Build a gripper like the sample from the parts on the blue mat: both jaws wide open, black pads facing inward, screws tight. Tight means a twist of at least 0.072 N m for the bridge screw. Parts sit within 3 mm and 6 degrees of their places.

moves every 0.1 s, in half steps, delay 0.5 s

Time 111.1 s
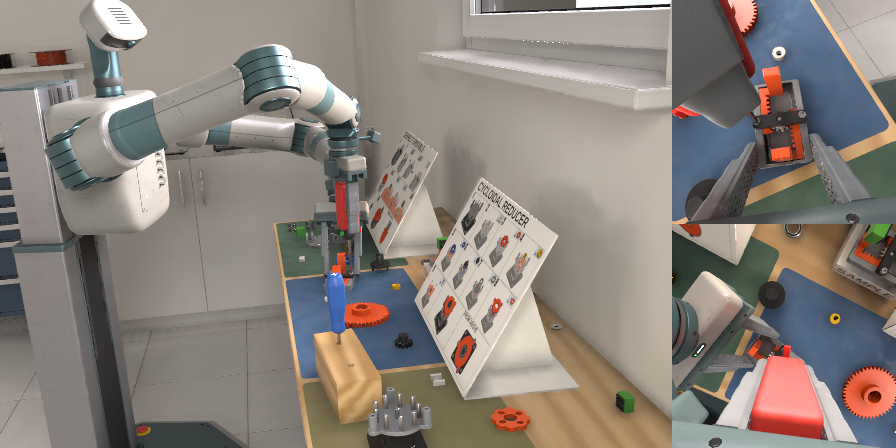C516 R499622648500600500541500409042e466527575 L493653657493588454401500514063e472585769

hold
hold
hold
R498478499 L498498499500500500520
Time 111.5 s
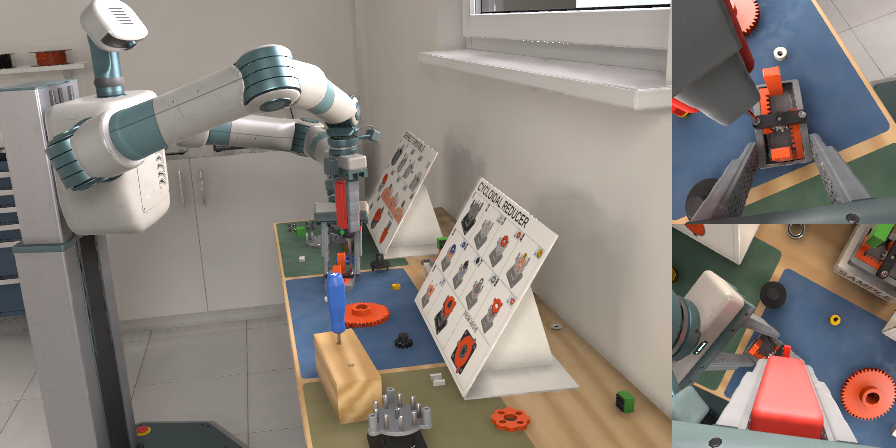C516 R499620648500600500543500410042e466527574 L493653657494588453401500513063e472585769

R497460497e492480502 L498496501
R501454483 L499484502
R505462465500502500500 L498472507
R508472435500504500500 L498464509
R511476407e474496431 L498462509
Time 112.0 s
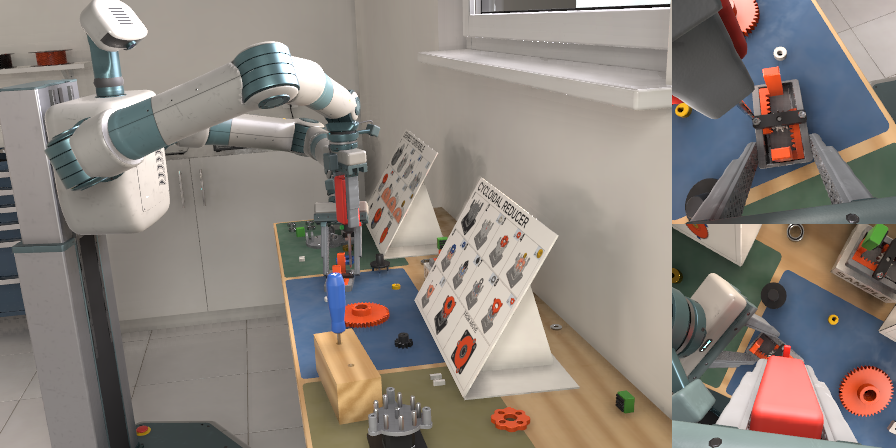C516 R499618648500600500543500410042e465526574 L493653657494588454401500513063e472585769

R513476378500506500500e464498411 L498462509
R514476361500506500500e455500403 L499460511
R512476353498508501500e450506400 L498460521502500499500
R511476351498506501500e448510405 L493458535506498500500
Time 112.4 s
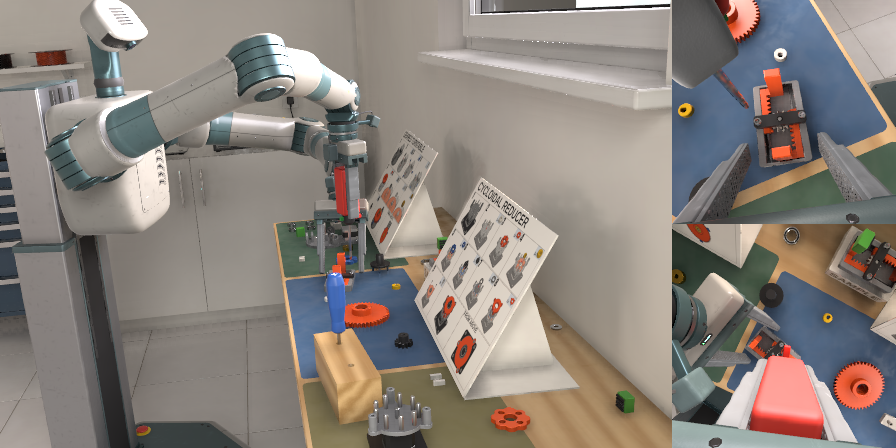C516 R500612646500600500543500410042e463522572 L493650658494588453401500513083e472584770

R513476351498506501500e447512409 L491446557510496499500
R514476352498506501500e445512416 L488432574515494500500
R513476351498508501500e447514424 L487418591518494499500
R514476352498508499500e447514432 L485410600520494498500
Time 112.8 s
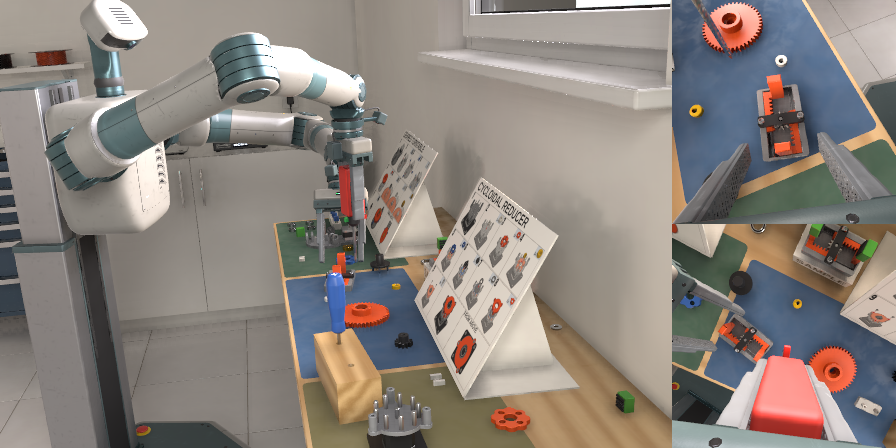C516 R502608627500600501540501408042e457521556 L494644660494588453401500513083e472580772

R513476351499508498500e449516438 L485404606522494498500
R513476351498506499500e453518445 L483402609523494500500
R514474352498506501500e458516454 L484400611523494500500
R514474352498506501500e464514462 L484400611523494502500
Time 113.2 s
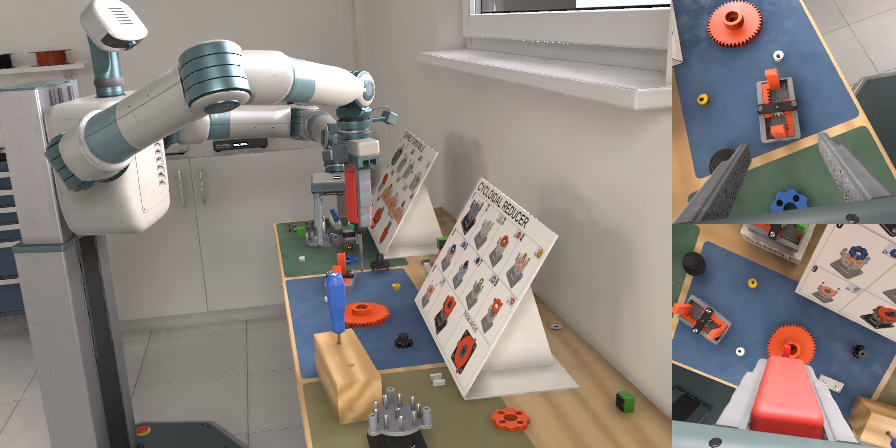C516 R505605600500600501536501407042e446523539 L493635668495591458401500511083e469573778

R514476352498508501500e470514469 L484400611523492502500
R514478352498508499500e474514474 L483400609523492502500
R507486352498508499500e476518476 L482400609523492500500
R500496354498508499500e476522476 L483402609523494500500
